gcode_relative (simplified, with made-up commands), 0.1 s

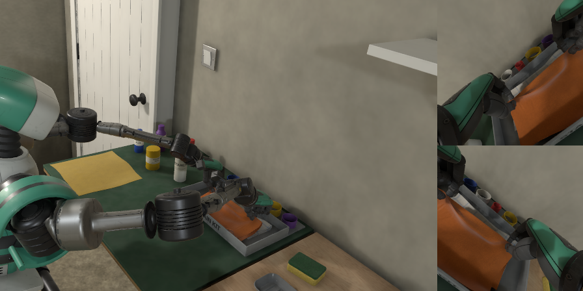R 690 -243 57, 14 6 -99, 98 15 15, 0, tips 16 46 122, 16 61 124, 7 45 63, -10 43 56, -22 42 51. L 687 -54 60, 15 -6 -99, -97 17 -16, 0, tips 16 -39 123, 16 -55 124, 6 -45 62, -10 -43 56, -22 -41 51. Base. Camera -171 -977 850, 61 66 -44, 77 -63 11

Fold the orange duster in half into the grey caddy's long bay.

T1 G91 G1 X8.8 Y-0.2 Z-4.7
T2 G91 G1 X8.5 Y0.2 Z-5.0 A-0.1 B-0.2 C0.0 S0.2
